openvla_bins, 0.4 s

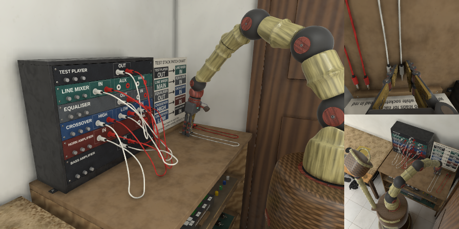R 88 94 1303, -16 91 37, -56 22 -80, 25. Base. Camera 461, 0 -96 -27

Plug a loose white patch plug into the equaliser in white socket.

128 128 128 128 128 128 0 128 128 128
